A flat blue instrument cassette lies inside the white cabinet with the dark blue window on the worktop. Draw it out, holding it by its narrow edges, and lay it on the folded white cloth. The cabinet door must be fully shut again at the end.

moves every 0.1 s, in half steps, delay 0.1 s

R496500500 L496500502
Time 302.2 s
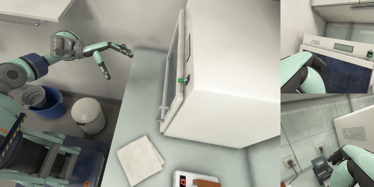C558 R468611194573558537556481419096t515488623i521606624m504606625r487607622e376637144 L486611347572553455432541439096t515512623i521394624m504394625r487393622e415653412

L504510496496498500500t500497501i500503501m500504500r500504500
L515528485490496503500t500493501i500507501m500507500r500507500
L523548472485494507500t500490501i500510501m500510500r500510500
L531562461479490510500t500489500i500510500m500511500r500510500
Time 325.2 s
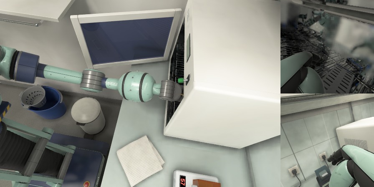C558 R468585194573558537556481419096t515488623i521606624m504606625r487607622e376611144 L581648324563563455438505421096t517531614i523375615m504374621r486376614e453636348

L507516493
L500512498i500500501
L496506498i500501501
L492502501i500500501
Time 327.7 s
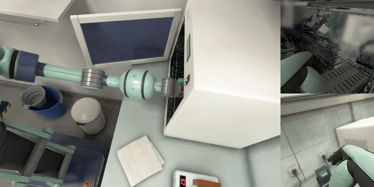C558 R467585194573558537556481419096t515488623i521606624m504606625r487607622e376611144 L581652335562570464442509419096t517513623i521396625m504407625r489408621e454635349

L488502501500496502500m500505500r499506500
L486502499500496502500i500501500m501500500r499498500
L486502497502498502500t499492502i500504501m500501500
L486502497t499486504i500507502m500503500
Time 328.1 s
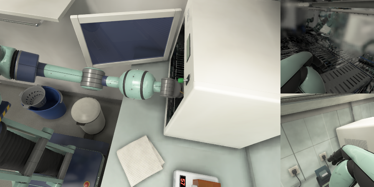C558 R468585194573558537556481419096t515488623i521606624m504606625r487607622e376611144 L579652335561571466444509418093t516512623i521399626m504409626r489410621e453636350

L488502497500498502500t499482504i500506502m500506500
L488500497502498502500t498487502m500508499r499501500
L488500497t498486502i500507501m500511499r499504500
L490500497500498500500t497488502i500509502m500512499r500502500
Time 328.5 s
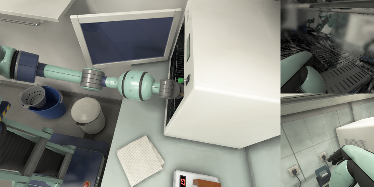C558 R467585194573558537556481419096t515488623i521606624m504606625r487607622e376611144 L578652335561572468445510417085t517504625i521402627m504407626r488408621e453637350

L490500497500498500500m500512499e511478485
hold
hold
hold
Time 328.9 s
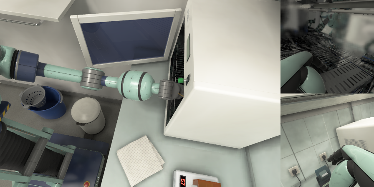C558 R467585194573558537556481419096t515488623i521606624m504606625r487607622e376611144 L577652334561572469446510417085t517506625i521403627m504408626r488410621e453637351

L481502510500502500500
L466502521500506500500
L453500532500510500500t497487502i499506501m501509499
L444500541500512500500
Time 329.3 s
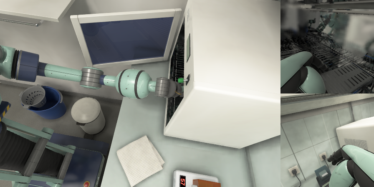C558 R468585194573558537556481419096t515488623i521606624m504606625r487607622e376611144 L573652336560573467443510418084t517506625i522404627m504409626r488410622e451640354

L442500542500512500500
L445500537500512500500
L455500530500510500500
L464500523500506500500
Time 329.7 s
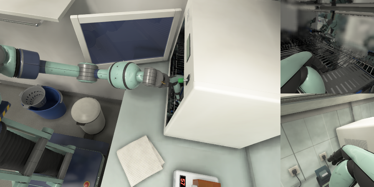C558 R468585194573558537556481419096t515488623i521606624m504606625r487607622e376611144 L562652344557572462436510424082t516505625i521406627m504410625r488410622e442648367

L477500514500504500500
hold
hold
hold
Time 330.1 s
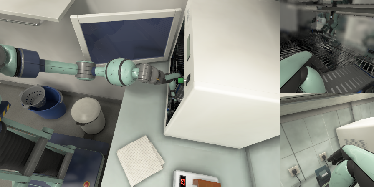C558 R468585194573558537556481419096t515488623i521606624m504606625r487607622e376611144 L558652346557573461435510425082t516505625i521406627m504410625r488410622e438650372

Lt499494501i500501500m500504500
Lt501500500i500499500m500500501
Lt500501500m500499500r500499500
Li500499500
Lt499500500i500499500m500499500r500498500
Lt499500500m500499500r500498500
Lt499502499i500499500m500495500r500494500
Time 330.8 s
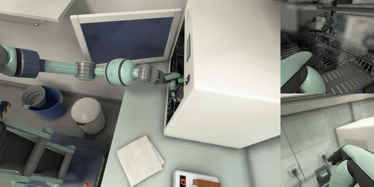C558 R467585194573558537556481419096t515488623i521606624m504606625r487607622e376611144 L558652346556573461434510425086t517507625i521404627m504408626r488408622e438650372

Lt498504499i500494499m500491500r500491500
Lt498505499i500493498m500489500r500491500
Lt498505498i500493498m500491499r500493500
Lr500494500
